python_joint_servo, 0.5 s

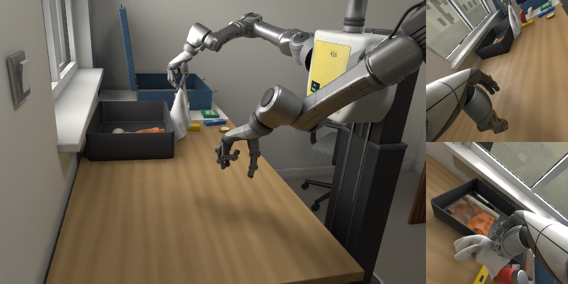R joints 59 94 -62 127 69 -61 59, 566 -405 227, -13 0 -99, 99 -4 -13, 0, tips 18 48 132, 27 60 135, 6 57 134, -11 46 60. L joints 99 85 -130 136 39 -18 50, 501 243 143, 0 0 -100, -63 77 0, 69, tips 12 -8 134, 25 -93 135, 7 -94 136, -11 -43 71. Torso joints 696. Base. Camera 791 1065 551, -24 -90 -36, -97 23 5
right.servo_j([1.025, 1.645, -1.087, 2.224, 1.205, -1.072, 1.024])
right.gripper.move(0.000)
right.move_thumb(0.018, 0.048, 0.132)
right.move_index(0.027, 0.060, 0.135)
right.move_middle(0.006, 0.057, 0.134)
right.move_ring(-0.011, 0.046, 0.060)
left.servo_j([1.729, 1.478, -2.264, 2.371, 0.676, -0.306, 0.866])
left.gripper.move(0.069)
left.move_thumb(0.012, -0.008, 0.134)
left.move_index(0.025, -0.093, 0.135)
left.move_middle(0.007, -0.094, 0.136)
left.move_ring(-0.011, -0.043, 0.071)
torso.move(0.696)
base.move(0.000, 0.000, 0.000)

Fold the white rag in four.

right.servo_j([1.026, 1.641, -1.086, 2.225, 1.202, -1.076, 1.028])
right.move_thumb(0.020, 0.069, 0.122)
right.move_index(0.022, 0.047, 0.130)
right.move_middle(0.005, 0.047, 0.128)
left.move_thumb(0.012, -0.009, 0.134)
left.move_middle(0.007, -0.093, 0.136)
